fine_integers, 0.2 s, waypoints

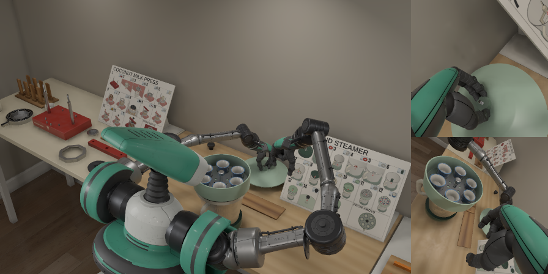R 477 -194 312, -1 -1 -100, 27 96 -1, 35, tips 15 12 125, 15 81 126, 6 44 74, -10 40 66, -21 39 60. L 753 21 61, -1 -1 -100, -95 30 0, 20, tips 15 -25 124, 24 -60 126, 7 -61 125, -10 -41 57, -21 -40 52. Base. Camera -666 -752 1234, 67 51 -54, 60 -80 -2
47693,-19368,31206,-4307,-31068,176,3496,1457,1211,12461,1507,8059,12570,638,4355,7379,-1002,3986,6592,-2124,3868,6002,75326,2087,6121,18544,-25196,118,2034,1479,-2542,12429,2410,-6046,12579,654,-6105,12503,-960,-4084,5704,-2141,-4046,5154,0,0,0

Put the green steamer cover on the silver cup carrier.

47618,-19369,31239,-4308,-31076,176,3479,1475,1166,12458,1510,8076,12571,639,4351,7308,-1006,3996,6607,-2096,3860,5993,74854,2095,11880,18532,-25205,97,516,1781,-4838,11732,2202,-4803,12134,556,-5151,12101,-1061,-4166,5667,-2105,-4050,5131,-11,10,-1
